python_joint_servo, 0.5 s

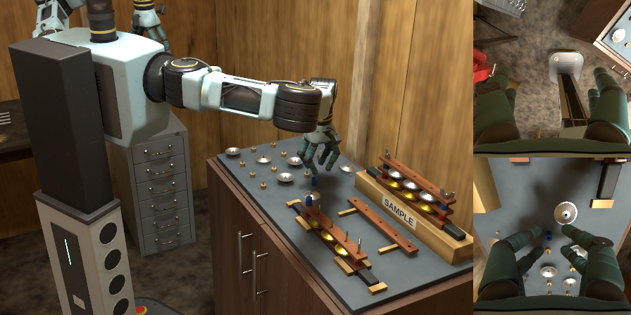R joints 89 89 -103 111 -95 77 53, 386 -423 99, -1 0 -100, -86 50 1, 26, tips 19 -21 131, 19 21 131, -19 21 131, -19 -21 131. L joints 113 54 -85 121 -66 103 -19, 363 172 332, 0 0 -100, 0 -100 0, 112, tips 19 66 131, 19 -66 131, -19 -66 131, -19 66 131. Torso joints 713. Base. Camera -776 -1010 831, 70 53 -48, 59 -81 -2
right.servo_j([1.551, 1.554, -1.804, 1.937, -1.661, 1.344, 0.919])
right.gripper.move(0.026)
right.move_thumb(0.019, -0.021, 0.131)
right.move_index(0.019, 0.021, 0.131)
right.move_middle(-0.019, 0.021, 0.131)
right.move_ring(-0.019, -0.021, 0.131)
left.servo_j([1.966, 0.944, -1.475, 2.120, -1.149, 1.796, -0.336])
left.gripper.move(0.112)
left.move_thumb(0.019, 0.066, 0.131)
left.move_index(0.019, -0.066, 0.131)
left.move_middle(-0.019, -0.066, 0.131)
left.move_ring(-0.019, 0.066, 0.131)
torso.move(0.713)
base.move(0.000, 0.000, 0.000)

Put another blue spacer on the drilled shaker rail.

right.servo_j([1.516, 1.503, -1.822, 1.891, -1.678, 1.281, 0.931])
left.servo_j([1.966, 0.944, -1.475, 2.119, -1.148, 1.796, -0.336])
